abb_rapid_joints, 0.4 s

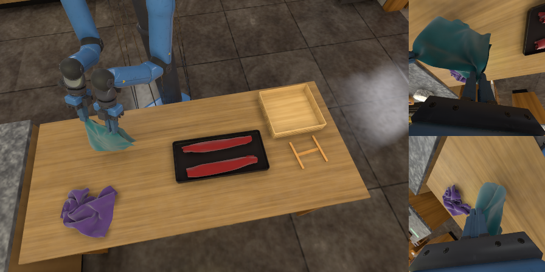R joints -31 11 113 -13 -102 -66, 508 -18 275, 42 0 -91, -91 -3 -42, 2. L joints -12 9 120 -5 -108 10, 519 137 295, 37 0 -93, 0 100 0, 11. Torso joints 837. Base. Camera 800 652 1121, -41 -17 -90, -35 94 -2
T_ROB_R: MoveAbsJ [-30.7,10.6,113.3,-12.7,-101.6,-66.2], vmax, fine, tool0;
T_ROB_R: g_MoveTo 2.0;
T_ROB_L: MoveAbsJ [-12.4,9.3,120.2,-4.7,-108.0,9.9], vmax, fine, tool0;
T_ROB_L: g_MoveTo 11.0;
Set_torso [837.3];
Set_base [0.0,0.0,0.0];

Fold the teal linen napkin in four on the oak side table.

T_ROB_R: MoveAbsJ [-30.9,10.6,113.2,-12.8,-101.7,-66.1], vmax, fine, tool0;
T_ROB_R: g_MoveTo 2.9;
T_ROB_L: MoveAbsJ [-12.1,9.1,120.4,-4.5,-108.0,9.8], vmax, fine, tool0;
T_ROB_L: g_MoveTo 7.9;
Set_base [-17.2,52.8,2.7];
